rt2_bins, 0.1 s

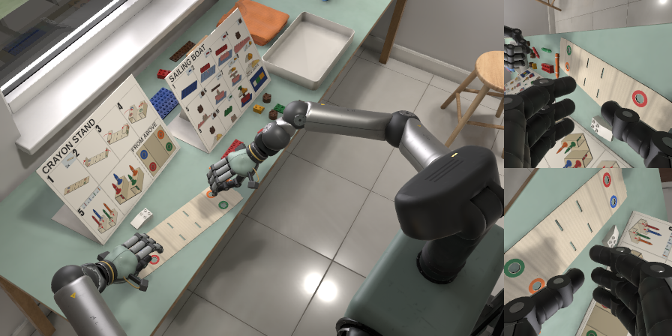R 641 -117 146, 40 58 -71, 41 58 71, 6, tips 0 -13 145, 23 11 147, 0 11 147, -23 11 147. L 644 153 144, 0 -82 -58, 0 58 -82, 24, tips 0 22 145, 23 -20 146, 0 -20 146, -23 -20 146. Base. Camera 83 514 1336, 35 -50 -79, -79 -61 3

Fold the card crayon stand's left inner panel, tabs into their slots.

0 128 128 128 128 128 128 244 128 128 128 128 128 128 128 128 128 128 128 128 128 128 128 128 128 128 205 128 128 128 128 128 128 128 128 128 128 128 128 136 148 123
